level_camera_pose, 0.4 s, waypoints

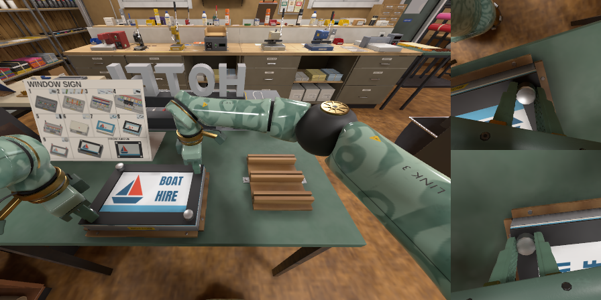R -94 389 323, 0 100 0, 10 0 -100, 24. L -355 389 165, -1 100 1, -86 -1 51, 24. Base. Head 0 44. Camera 454, 0 69 72, 100 0 0
R477597331500600500510500400024 L411597291499600501414499551024 B500500500 E500500

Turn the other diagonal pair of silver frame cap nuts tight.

R477597331500600500509500400038 L411597291499600501414498551038
